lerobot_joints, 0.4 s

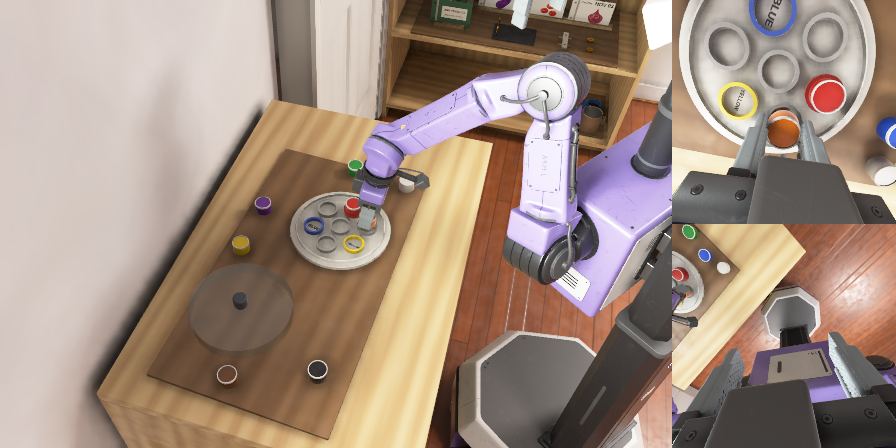R joints 168 -7 45 51 64 -157 112, 359 5 451, 0 0 -100, 0 -100 0, 94. L joints 166 -12 -21 127 33 -44 15, 413 349 61, 11 8 -99, 60 -80 0, 35. Torso joints 595. Base. Camera -292 965 1096, 53 -40 -75, -60 -80 0
{"right_j1.pos": 168.0, "right_j2.pos": -6.7, "right_j3.pos": 45.4, "right_j4.pos": 50.5, "right_j5.pos": 63.7, "right_j6.pos": -157.2, "right_j7.pos": 111.8, "right_grip.pos": 100, "left_j1.pos": 165.9, "left_j2.pos": -11.6, "left_j3.pos": -20.5, "left_j4.pos": 126.7, "left_j5.pos": 32.7, "left_j6.pos": -43.9, "left_j7.pos": 15.1, "left_grip.pos": 37, "t1.pos": 594.8, "forward.pos": 0.0, "left.pos": 0.0, "turn_left.pos": 0.0}

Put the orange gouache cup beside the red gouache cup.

{"right_j1.pos": 168.0, "right_j2.pos": -6.7, "right_j3.pos": 45.3, "right_j4.pos": 50.5, "right_j5.pos": 63.8, "right_j6.pos": -157.3, "right_j7.pos": 111.8, "right_grip.pos": 100, "left_j1.pos": 163.9, "left_j2.pos": -10.6, "left_j3.pos": -20.1, "left_j4.pos": 127.2, "left_j5.pos": 32.4, "left_j6.pos": -40.6, "left_j7.pos": 13.7, "left_grip.pos": 32, "t1.pos": 594.9, "forward.pos": 0.0, "left.pos": 0.0, "turn_left.pos": 0.0}
